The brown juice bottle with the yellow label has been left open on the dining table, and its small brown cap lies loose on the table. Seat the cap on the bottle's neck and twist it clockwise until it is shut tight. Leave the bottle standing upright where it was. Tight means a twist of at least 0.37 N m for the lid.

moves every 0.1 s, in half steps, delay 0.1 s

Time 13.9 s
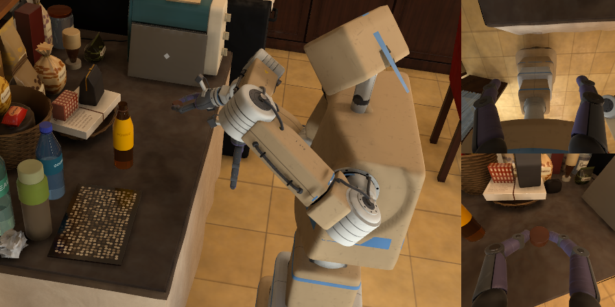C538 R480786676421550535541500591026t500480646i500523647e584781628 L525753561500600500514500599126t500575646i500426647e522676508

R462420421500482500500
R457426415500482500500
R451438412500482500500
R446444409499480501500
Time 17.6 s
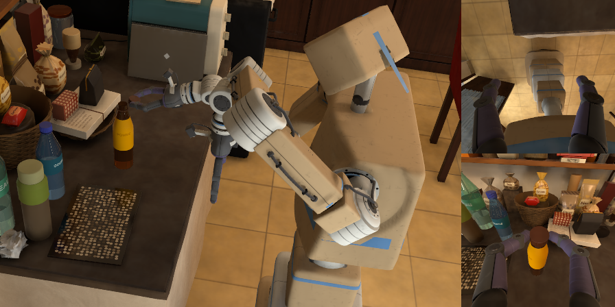C538 R450759635405529512513500599026t500480646i500523647e566774634 L512743537500600500514500599126t500575646i500426647e523662483

R477506502502500520500
R484500501
R486496499
R489496500500500497500
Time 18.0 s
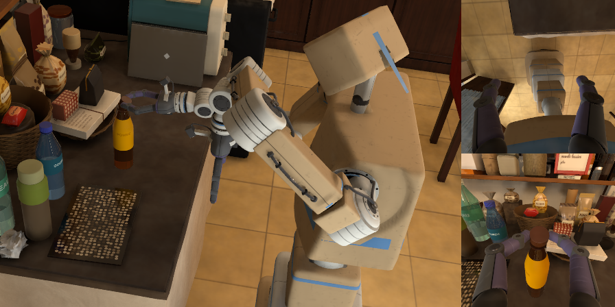C538 R444761636402515512513500599026t500480646i500523647e566774634 L512743537500600500514500599126t500575646i500426647e524662483

R493496498499500484500
R494494497497500473500
R496496498496500466500
R497496500496500463500
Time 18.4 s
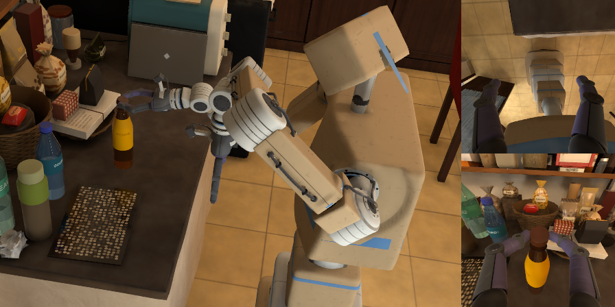C538 R442761636404525512513500599026t500480646i500523647e561772633 L512743537500600500514500599126t500575646i500426647e524662483

R501496499496500466500
R501498499497500473500
R503502497499500484500
R503502497
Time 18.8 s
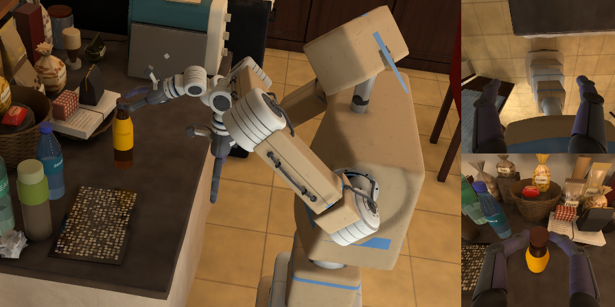C538 R442762636413547511513500599026t500480646i500523647e552767631 L512743537500600500514500599126t500575646i500426647e524662483

hold
R504498499
hold
hold
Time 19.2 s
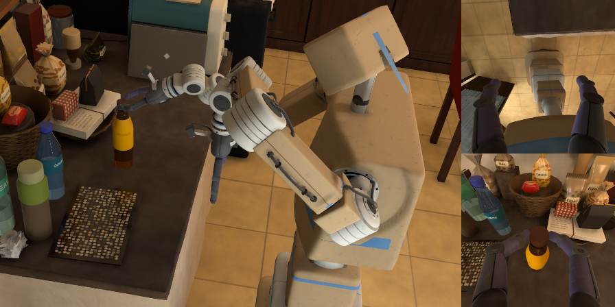C538 R442763636414549511513500599026t500480646i500523647e552766630 L512743537500600500514500599126t500575646i500426647e524662483

Rt500519493i500471488
Rt500506498i500489497
Rt500499500i500501500
Rt500497500i500503500
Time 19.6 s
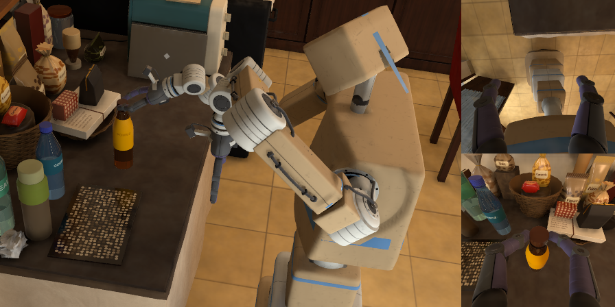C538 R442763636414550511513500599027t500480646i500523647e552766630 L512743537500600500514500599126t500575646i500426647e524662483

Rt500496500i500505500
Rt500482499i500516499
Rt500471499i500526499
Rt500471500i500527500
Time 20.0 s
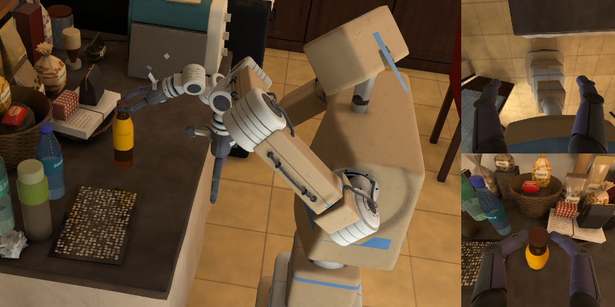C538 R442763636414549511513500599041t500472646i500529647e552766630 L512743537500600500514500599126t500575646i500426647e524662483

hold
hold
hold
hold
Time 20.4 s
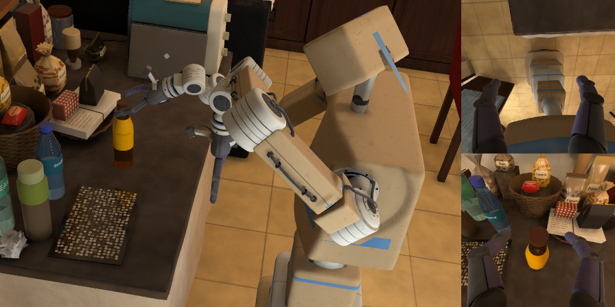C538 R442763636414549511513500599095t500444646i500556647e552766630 L512743537500600500514500599126t500575646i500426647e524662483

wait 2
R503496497
R519490496
R536486494500500503500
R547496495501500513500e547530516
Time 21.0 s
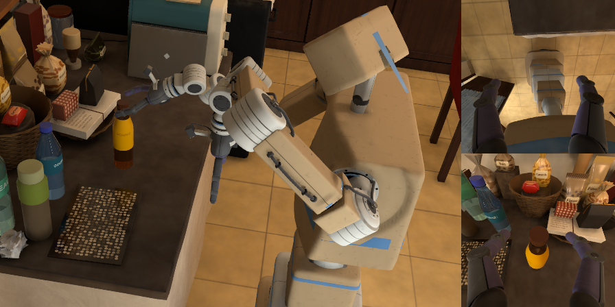C538 R444762636414550511513500599096t500443646i500556647e553767630 L512743537500600500514500599126t500575646i500426647e524662483

R554512494502500523500
R548530493503500530500
R541546495504498534500
R527564497504500534500
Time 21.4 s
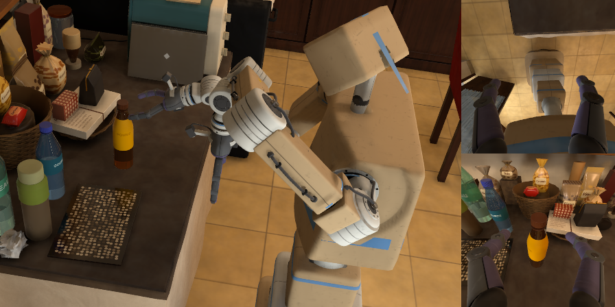C538 R454765635408536512513500599096t500443646i500556647e568775635 L512743537500600500514500599126t500575646i500426647e524662483

R514576498504500534500
R506584500506502533500
R500578500505502528500
R499564499505500523500
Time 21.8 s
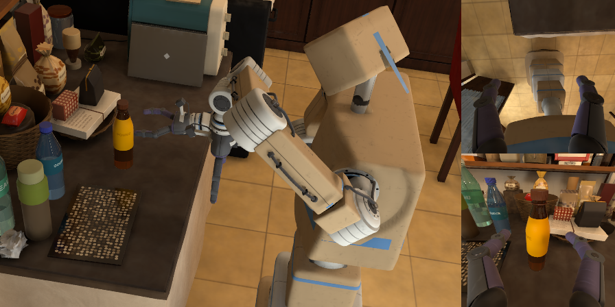C538 R457780635402513512512501599096t500443646i500556647e582780633 L512743537500600500514500599126t500575646i500426647e524662483

R500546497502500517500
R500524497
hold
R501496499
